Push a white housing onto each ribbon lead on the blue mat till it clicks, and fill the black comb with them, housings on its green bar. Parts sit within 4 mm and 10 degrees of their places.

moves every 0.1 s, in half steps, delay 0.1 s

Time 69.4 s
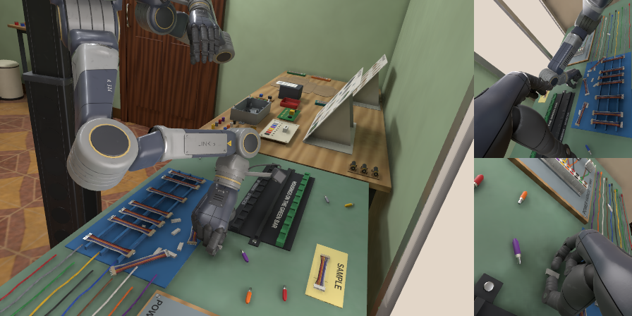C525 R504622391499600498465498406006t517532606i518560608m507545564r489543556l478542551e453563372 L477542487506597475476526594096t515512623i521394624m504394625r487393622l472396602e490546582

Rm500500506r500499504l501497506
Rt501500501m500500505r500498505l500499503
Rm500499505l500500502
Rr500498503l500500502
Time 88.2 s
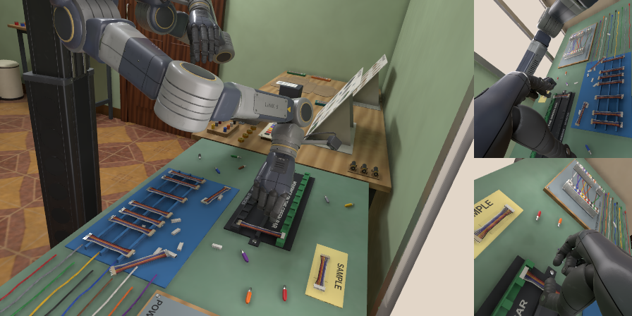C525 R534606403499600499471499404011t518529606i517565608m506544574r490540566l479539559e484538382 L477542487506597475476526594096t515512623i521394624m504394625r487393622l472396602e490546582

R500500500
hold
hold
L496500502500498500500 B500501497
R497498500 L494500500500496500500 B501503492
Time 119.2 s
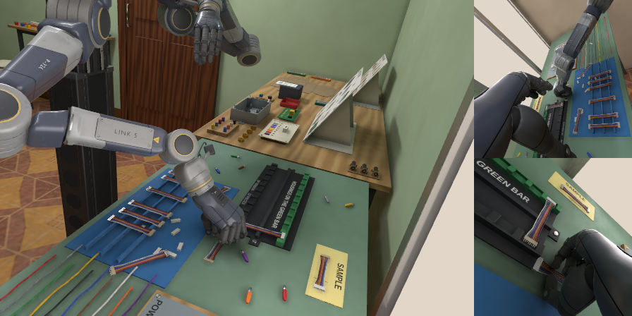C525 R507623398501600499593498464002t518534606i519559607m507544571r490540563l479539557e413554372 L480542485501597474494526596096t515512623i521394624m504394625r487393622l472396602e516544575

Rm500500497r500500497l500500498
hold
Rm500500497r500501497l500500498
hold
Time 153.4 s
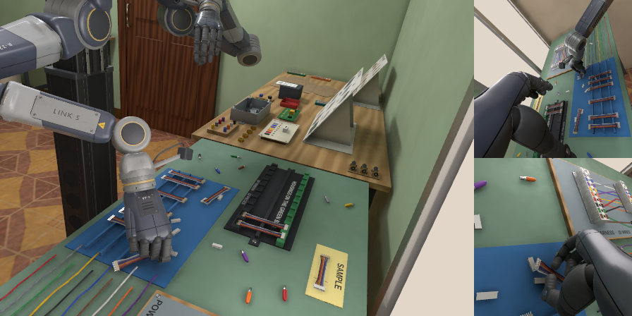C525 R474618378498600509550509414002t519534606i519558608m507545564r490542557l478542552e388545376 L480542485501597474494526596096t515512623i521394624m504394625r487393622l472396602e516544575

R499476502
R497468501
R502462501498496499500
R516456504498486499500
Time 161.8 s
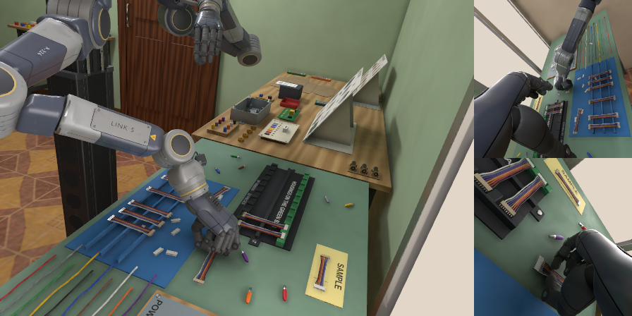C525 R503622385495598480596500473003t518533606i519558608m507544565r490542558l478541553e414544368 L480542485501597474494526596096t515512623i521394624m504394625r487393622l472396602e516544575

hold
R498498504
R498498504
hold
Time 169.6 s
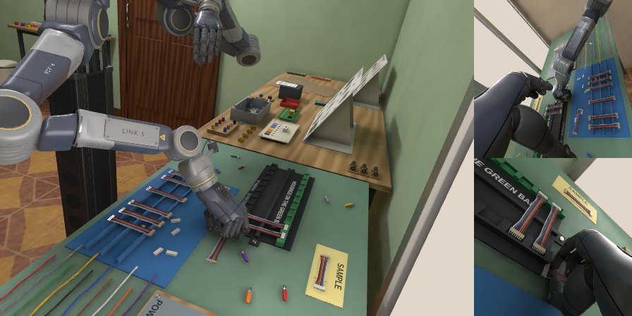C525 R509622401501600498593498464003t511534607i518559608m506545563r490542556l478542551e417555373 L479542484501597475495526597096t515512623i521394624m504394625r487393622l472396602e516544575

hold
R506504535
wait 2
R505502532
R504502527
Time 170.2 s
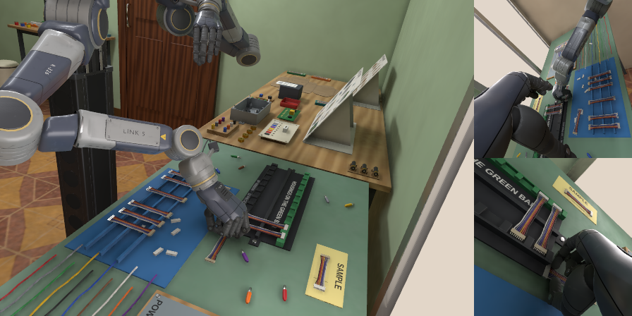C525 R509622402501600498593498463004t510534607i518559608m506545563r490542556l478542551e417556373 L479542484501597475494526597096t515512623i521394624m504394625r487393622l472396602e516545575

R502500522
R500500518
R500500513t509521486r500501500
R498500508
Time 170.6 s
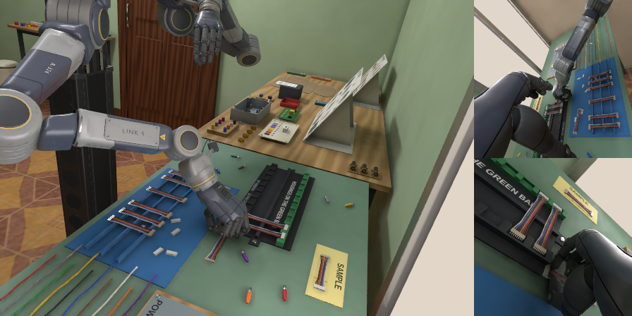C525 R509622402501600499593498464004t511533607i518559608m506545563r490542556l478542551e417555373 L480542485501597474494526597096t515512623i521394624m504394625r487393622l472396602e516544575

R495500504
R496502500
R496502500
hold
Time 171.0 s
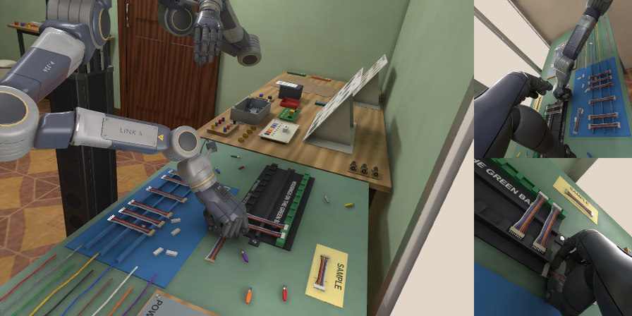C525 R508622401502600500594498465004t514533607i518559608m506545563r490543556l478542551e415555373 L480542485501597474494526596096t515512623i521394624m504394625r487393622l472396602e516544575

hold
R498502499t504517490i503484490
R496502498t501506497i501494497
Rt500499500i500501500
R496502498t500498500i500502500
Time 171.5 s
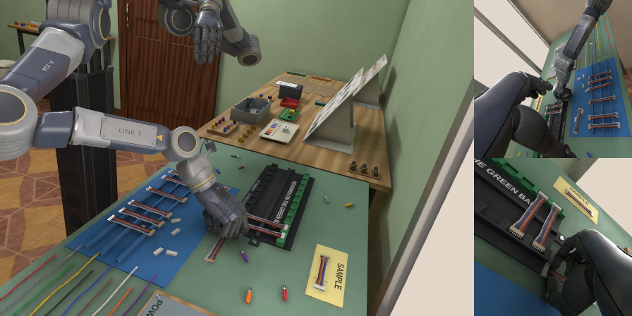C525 R508622401502600500594498465004t514533607i519559608m506545563r490543556l478542551e415554373 L480542485501597474494526596096t515512623i521394624m504394625r487393622l472396602e516544575

Rt500497500i500503500
hold
hold
R498498499i499501501
R497498496i499501501
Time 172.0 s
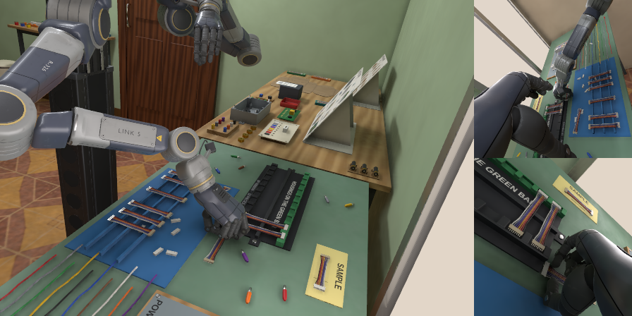C525 R508623401502600500594498465008t514531607i519562608m506545563r490543556l478542551e414554372 L480542485501597474494526596096t515512623i521394624m504394625r487393622l472396602e516544575

R496500491
R494500490t500501500
R495500493
hold
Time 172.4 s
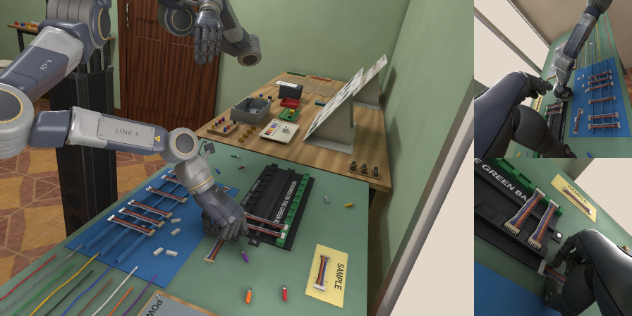C525 R507622399502600499594498465008t514530607i518562608m506545563r490543556l478542551e413553372 L480542485501597474494526596096t515512623i521394624m504394625r487393622l472396602e516544575

hold
hold
Rt503502499i500499499m500499512r500497510l501497509
Rt504506497i501494497m500499510r500497509l501498508
Rt504513494i503488494m500500505r500499505l501499504
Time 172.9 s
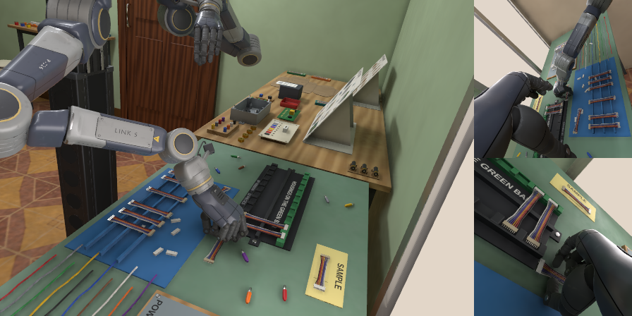C525 R507623399502600499594498465005t516532606i518561608m507543569r490541561l479539555e413553372 L480542485501597474494526596096t515512623i521394624m504394625r487393622l472396602e516544575

Rt503518490i503483490m500500497r500501497l500501498
Rt502519489i503483489r500500497
Rt502519489i502482488m500500497r500500497l501501498
Rm500500497r500500497l501501498
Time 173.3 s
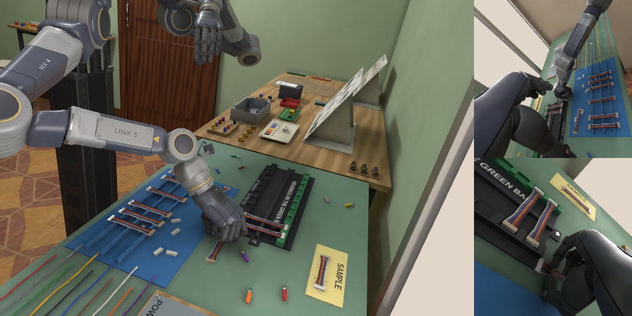C525 R507622399502600499594498465002t518535606i520560608m507543569r490541561l479540556e413553372 L480542485501597474494526596096t515512623i521394624m504394625r487393622l472396602e516544575

Rt503517490i503482489m500500497l500501498
R500498500t502515490i502483490m500500497r500501497l500500498
R498494499t502514491i502485491l500500498
R498490499t502513492i502486491m500501498r500501498l500501498
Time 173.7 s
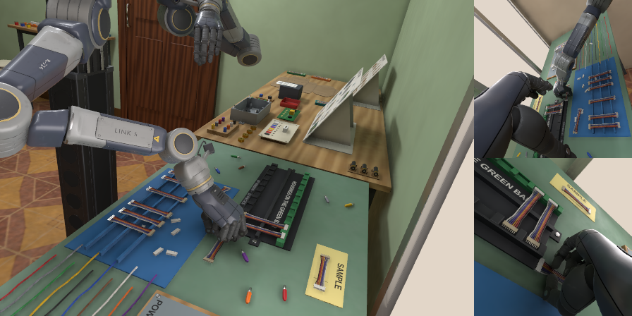C525 R507622399502600500594498465001t517535606i519559608m507543565r490541558l479541553e413553372 L480542485501597474494526596096t515512623i521394624m504394625r487393622l472396602e516544575

R497482501t501511493i500487491
R498482504t502510494i498488492r500501499
Ri499489493m500501499
Rt502509495r500501499
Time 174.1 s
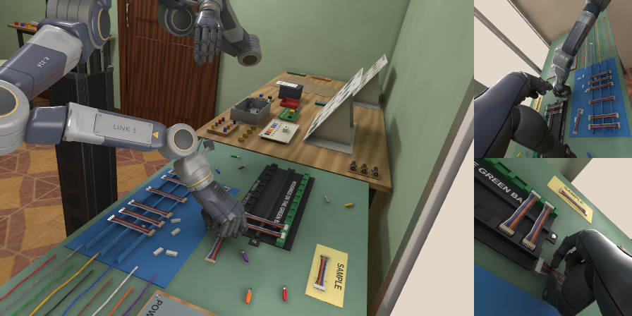C525 R507620398502600500594498465002t517535606i519559608m507544563r490542557l478542551e413552371 L480542485501597474494526596096t515512623i521394624m504394625r487393622l472396602e516544575

Rt501509495i502491495
hold
hold
hold
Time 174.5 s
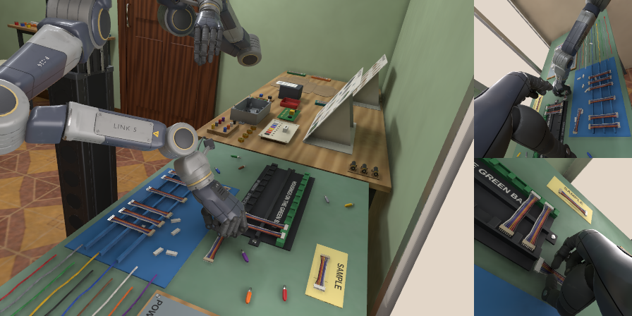C525 R507619398502600500594498465003t518535606i519559608m507545563r490543556l478542551e413552371 L480542485501597474494526596096t515512623i521394624m504394625r487393622l472396602e516544575

R497498501
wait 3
R497488501
R497478501
R499466502
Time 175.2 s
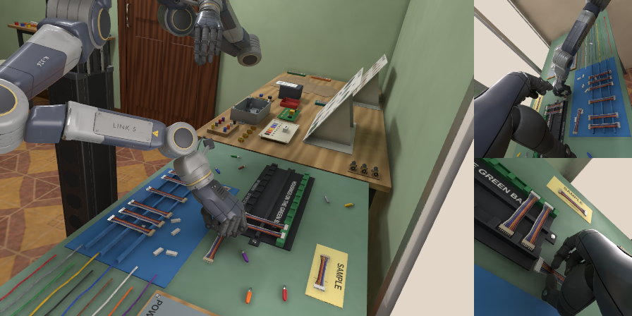C525 R507619398502600500594498465003t518535606i519559608m507545563r490543556l478542551e413551371 L480542485501597474494526596096t515512623i521394624m504394625r487393622l472396602e516544575

R501456503500504500500e510476490
R511452508500518500500e531490494
R525450518500534500500
R541452529500554500500
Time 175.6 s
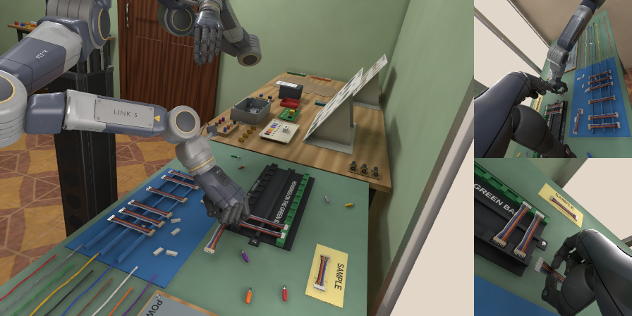C525 R508610399502600500591498460003t518535606i519559608m507545563r490543556l478542551e415548370 L479542485501597474494526596096t515512623i521394624m504394625r487393622l472396602e516544575

R555458534499572502500t500508496e639536533
R562476540499582502500e660532554
R565492544498586499500e657528575
R563500543498588499500e645522593
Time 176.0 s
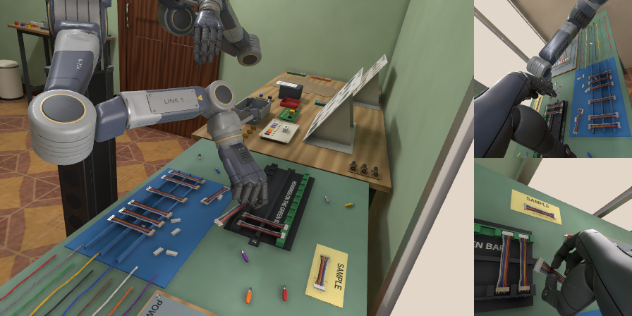C525 R519601406501600499561499421003t518535606i519559608m507545563r490543556l478542551e442555377 L480542485501597474494526596096t515512623i521394624m504394625r487393622l472396602e516544575

R561500542499588502500e629508603
R559508543499584502500e611498607
R555518541498576499500e593492606
R545530531498562499500e565492591
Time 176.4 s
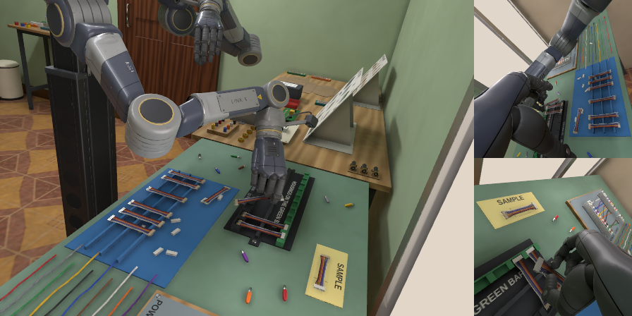C525 R535603416499600499492498400003t518535606i519559608m507545563r490543556l478542551e475557404 L480542485501597474494526596096t515512623i521394624m504394625r487393622l472396602e516544575

R530536520500544500500e544492571
R513534509501524498500
R502528501
R496530498
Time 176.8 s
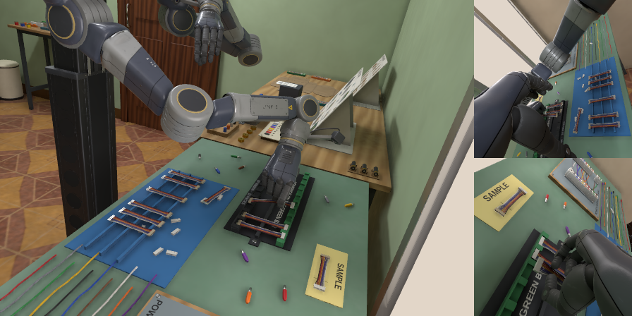C525 R541609420499600499465498406003t518535606i519559608m507545563r490543556l478542551e480556413 L480542485501597474494526596096t515512623i521394624m504394625r487393622l472396602e516544575

R496532498
R498526499
R498518499
R498510499
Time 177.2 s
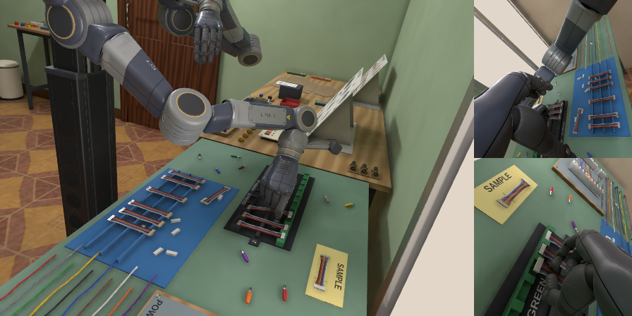C525 R541616420499600499465499406003t518535606i519559608m507545563r490543556l478542551e480559415 L480542485501597474494526596096t515512623i521394624m504394625r487393622l472396602e516544575

hold
hold
hold
R496500500
R494502499
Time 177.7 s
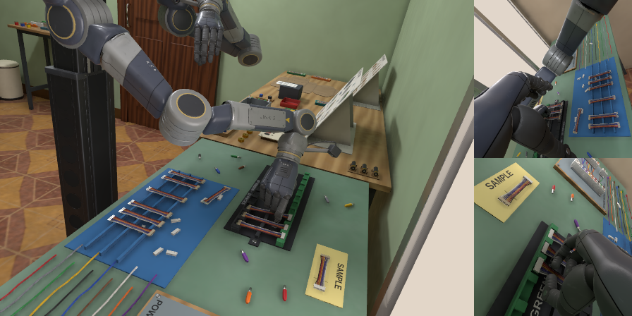C525 R541617420500600499465499406003t518535606i519559608m507545563r490543556l478542551e479559415 L480542485501597474494526596096t515512623i521394624m504394625r487393622l472396602e516544575

R496506498
R498508499
R497506501
hold
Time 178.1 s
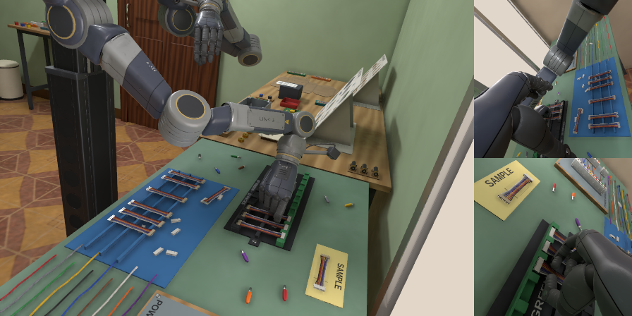C525 R540619420500600499465499406003t518535606i519559608m507545563r490543556l478542551e479560415 L480542485501597474494526596096t515512623i521394624m504394625r487393622l472396602e516544575

hold
hold
Rt499506497i501493496
R498498499t500502499i500498499
Rt500499500i500501500
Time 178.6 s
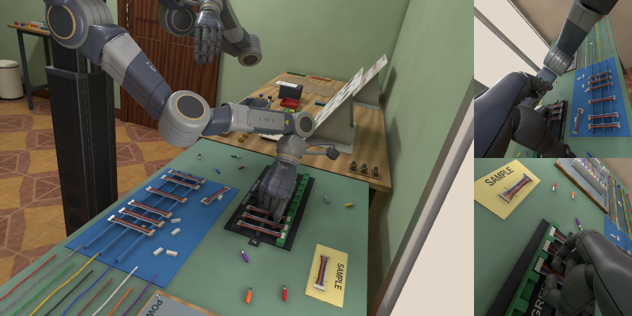C525 R540619420500600499465499406003t518535606i519559608m507545563r490543556l478542551e479560416 L480542485501597474494526596096t515512623i521394624m504394625r487393622l472396602e516544575

Rt500497500i500502500
Ri500503500
Ri500503500m500499504r500498502l500499501
Rm500499506r500498506l500499503
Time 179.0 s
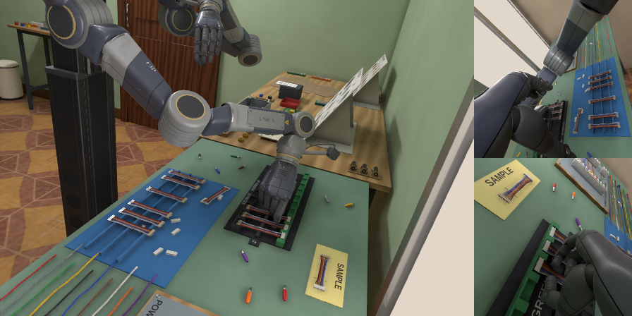C525 R540619420500600499465499406006t518532606i519561608m507545563r490543556l478542551e479560416 L480542485501597474494526596096t515512623i521394624m504394625r487393622l472396602e516544575

Ri499501500m500500506r500500505l500499503
R498494499m500500506r500499503l501498506
R498486499m500499505r500500502
R496478498m500500502r500500502l500500503
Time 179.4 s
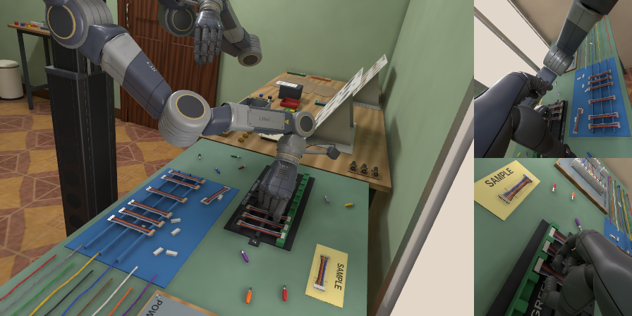C525 R540618420500600499465499406007t518532606i518563608m507544571r490541561l479539556e479560415 L480542485501597474494526596096t515512623i521394624m504394625r487393622l472396602e516544575

R496480500m500500502r500500502l500500502
R494482499m500500502r500500502
R482474491500492500500r500500502
R466468479500484500500r500500502e475502450
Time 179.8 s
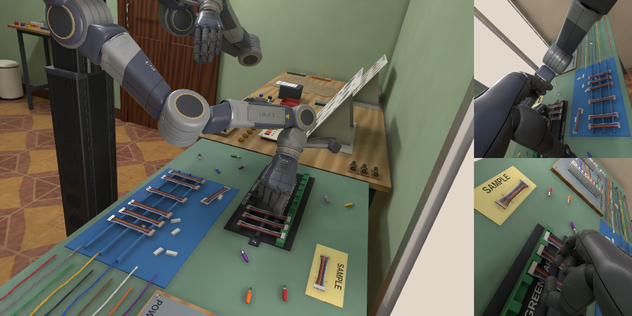C525 R539613419500600499467499406007t518532606i518563608m507544574r490541564l478539559e478559412 L480542485501597474494526596096t515512623i521394624m504394625r487393622l472396602e516544575

R443480467500484500500
R428492457500488500500e443512429
R420498450500490500500e438498421
R415500450499492502500e435490422
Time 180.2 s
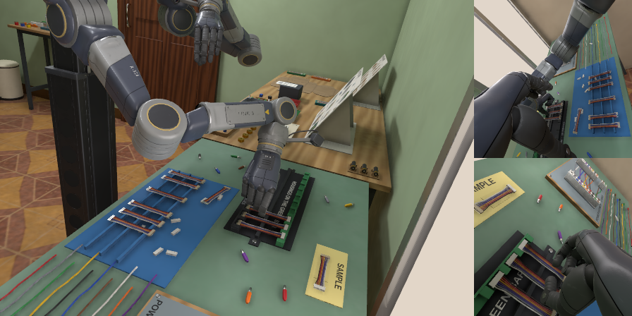C525 R525610410500600498477499403007t518532606i518563608m507544574r490541566l478539559e466561396 L480542485501597474494526596096t515512623i521394624m504394625r487393622l472396602e516544575

R413500451499494502500e429492433
R415498450500494500500e426486435
R415498450e430466435
R415498450499498502500e435446436
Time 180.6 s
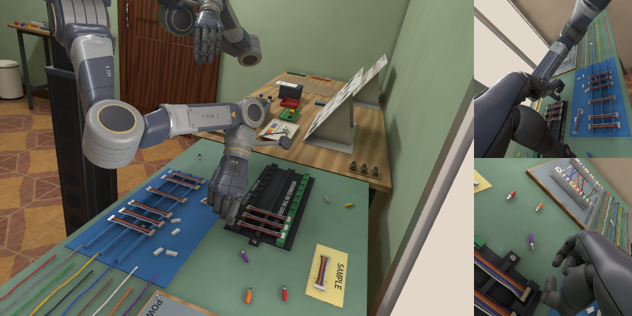C525 R508610401501600498481498402007t518532606i518563608m507544574r490541566l479539559e453559384 L480542485501597474494526596096t515512623i521394624m504394625r487393622l472396602e516544575

R416498449501498503500e437428439
R415500450e430434449
R417504451e421460465
R423512457e419478477
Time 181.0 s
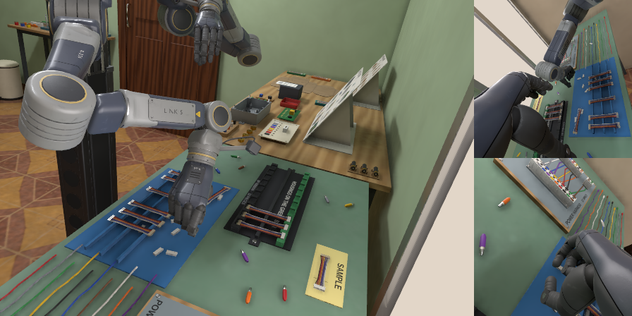C525 R490611389500600498482498402007t518532606i518563608m507544574r490541566l479539559e438546371 L480542485501597474494526596096t515512623i521394624m504394625r487393622l472396602e516544575

R439524465500498500500
R459530476
R479522489
hold
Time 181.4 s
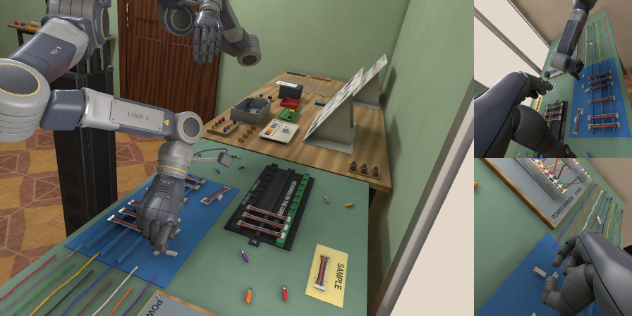C525 R478616383500600499483499401007t518532606i518563608m507544574r490541566l479539559e422543368 L479542485501597474494526596096t515512623i521394624m504394625r487393622l472396602e516544575

hold
hold
R510508498
R520518497500502500500
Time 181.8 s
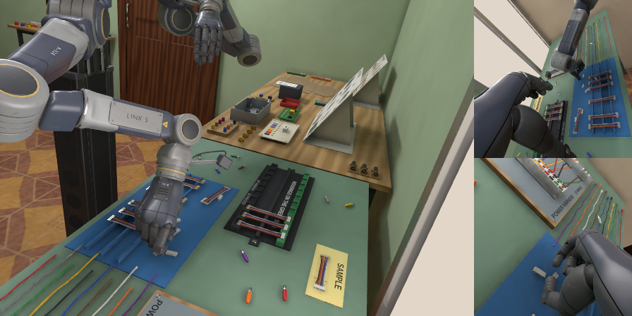C525 R478617382500600499483499401007t518532606i518563608m507544574r490541566l479539559e422543368 L480542485501597474494526596096t515512623i521394624m504394625r487393622l472396602e516544575

R516520500
R506518501
R499514502
R497508501
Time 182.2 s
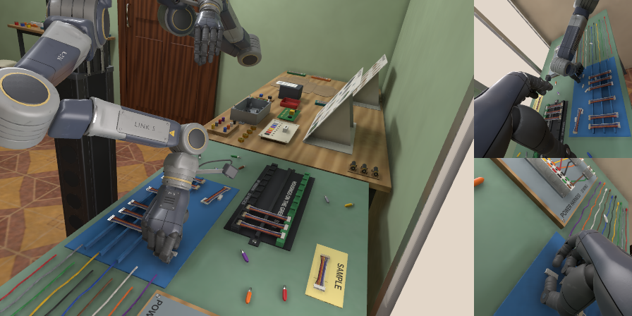C525 R481621382500600499482499402007t518532606i518563608m507544574r490541566l479539559e424546369 L480542485501597474494526596096t515512623i521394624m504394625r487393622l472396602e516544575

R497504501
hold
hold
Rt500505500i501495500
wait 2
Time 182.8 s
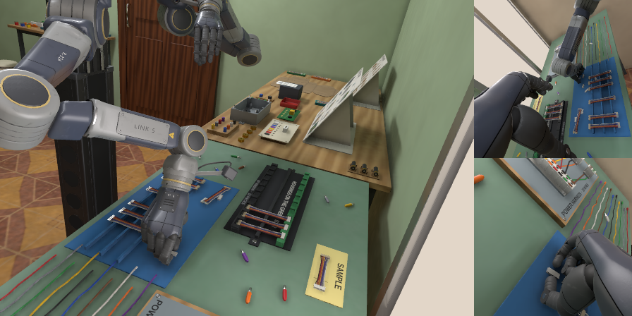C525 R481622382500600499482499402005t518532606i518562608m507544574r490541566l479539559e424547369 L480542485501597474494526596096t515512623i521394624m504394625r487393622l472396602e516544575

Ri500495500
hold
Rt499501500i500496500
Rt500498500i500499500
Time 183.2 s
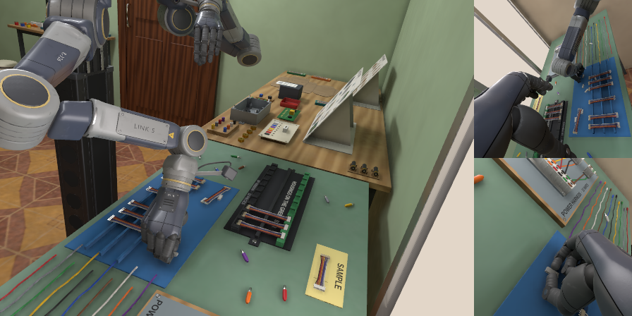C525 R481622382500600498482498402000t518536606i519556608m507544574r490541566l479539559e424547369 L480542485501597474494526596096t515512623i521394624m504394625r487393622l472396602e516544575

Rt500500499i500499499m500500498r500500499l500500499
Rm500500497r500500497l500500498
Rt500502499i500498499m500500497l501500497
R499498502m500500497r500500497
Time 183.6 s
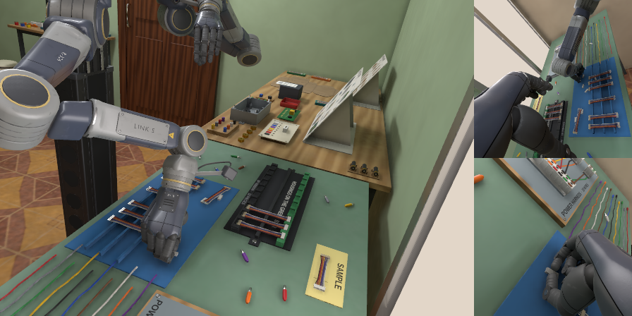C525 R481622382500600499482499402000t518536606i519556607m507544572r490541564l478539558e424547369 L480542485501597474494526596096t515512623i521394624m504394625r487393622l472396602e516544575

R499494502m500500497l500501498
R497488501
R498482499i500498500r499501499e505486496
R500484500e505488496
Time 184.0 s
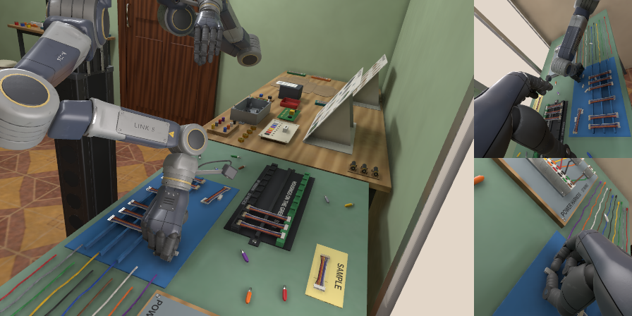C525 R481621382500600499482499402000t518536606i519555607m507544569r490541561l479540555e424546369 L480542485501597474494526596096t515512623i521394624m504394625r487393622l472396602e516544575

R499490502
Rt500502499
Ri500498499
hold
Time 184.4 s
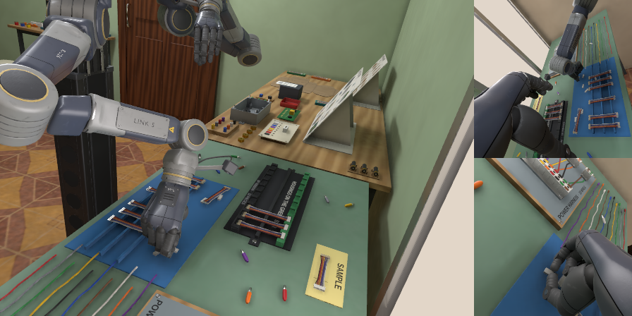C525 R481619382500600499482499402000t517536606i519555608m507544569r490541561l478540555e424545369 L480542485501597474494526596096t515512623i521394624m504394625r487393622l472396602e516544575

R499494502t501504499i501496498m500500499r500500499l501500499
R499482502t501504498m500500497r500501497l501501498
R499480502t501505498i501495497
R497488501t500505498m500500497r500501497l500501498
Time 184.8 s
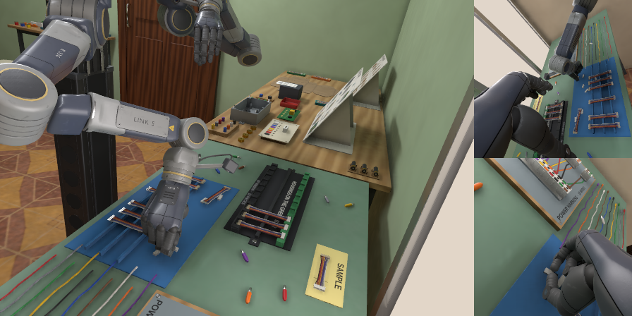C525 R481617382500600499482499402000t518536606i519554608m507544567r490542560l479540554e424544368 L480542485501597474494526596096t515512623i521394624m504394625r487393622l472396602e516544575

Rm500501498l500500498
Rm500501498r500501498l500500498
hold
Re494516506
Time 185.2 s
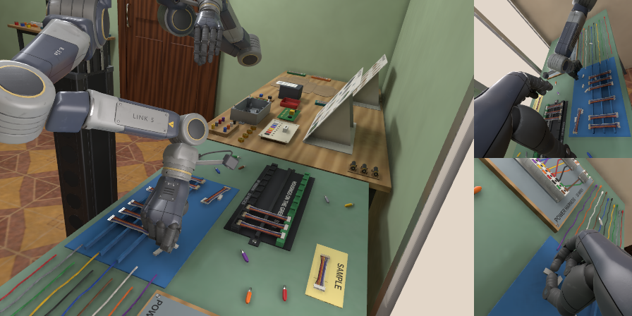C525 R481616382500600499482499402000t518536607i519554608m507545564r490543557l478541552e424544368 L480542485501597474494526596096t515512623i521394624m504394625r487393622l472396602e516544575

R499500502e477550517
R499500502e467572528
Re467576537
Re468574542
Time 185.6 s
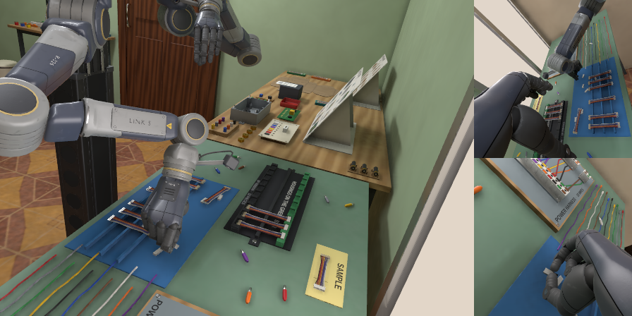C525 R481616382500600499482499402000t518536607i519554608m507545564r490543556l478541551e419553371 L480542485501597474494526596096t515512623i521394624m504394625r487393622l472396602e516544575

Re473572547
Re477570551
Re481566556
Re487562559
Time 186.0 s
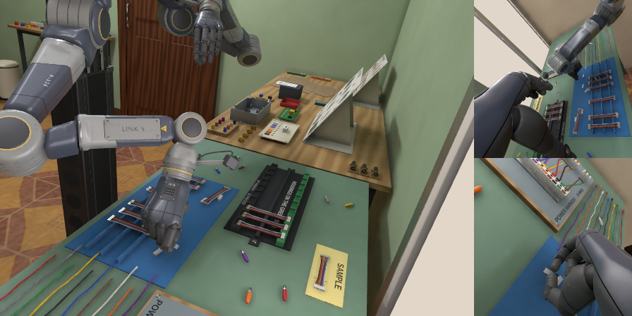C525 R481616382500600499482499402000t518536607i519554608m507545564r490543556l478541551e412572385 L480542485501597474494526596096t515512623i521394624m504394625r487393622l472396602e516544575

Re491558563
Re494554567
R500500500e497550569
R500500500498500499500e503546572
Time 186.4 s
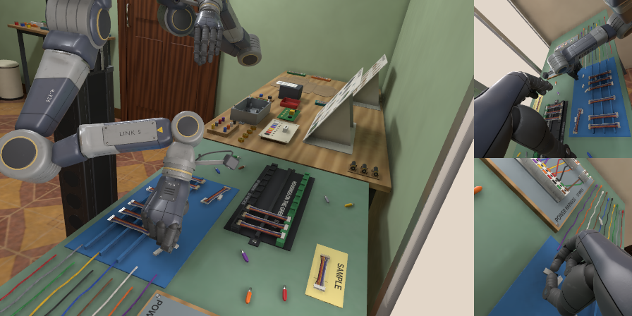C525 R481616382500600499482499402000t518536607i519554608m507545564r490543556l478541551e411581395 L480542485501597474494526596096t515512623i521394624m504394625r487393622l472396602e516544575

Re504534561
hold
hold
hold
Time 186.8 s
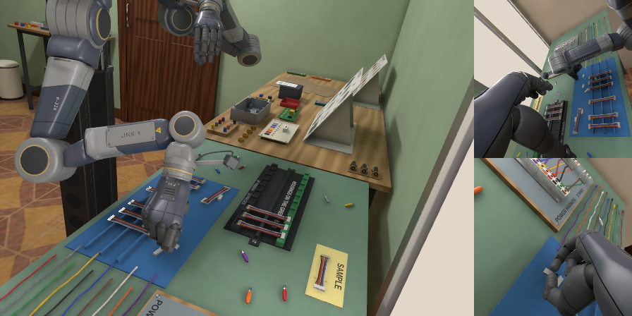C525 R481616382500600499482499402000t518536607i519554608m507545564r490543556l478541551e411588407 L480542485501597474494526596096t515512623i521394624m504394625r487393622l472396602e516544575

R502482501500482500500
R507466504500462500500
R514474508500444500500
R518490509500428500500e445472471
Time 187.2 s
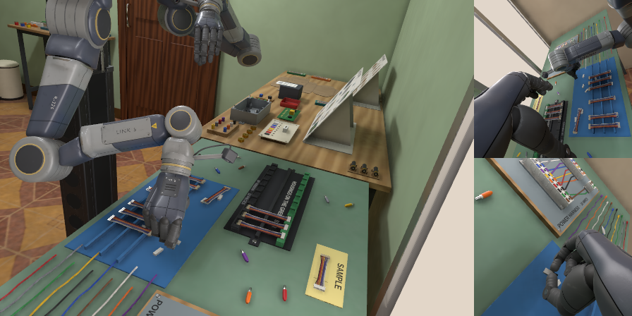C525 R483611382500600498502498400000t518536607i519554608m507545564r490543556l478541551e407586404 L480542485501597474494526596096t515512623i521394624m504394625r487393622l472396602e516544575

R520498509500418500500e433458460
R522500510501412498500e431448454
R523500512501410498500e438438451
R521500511501410498500e451426444
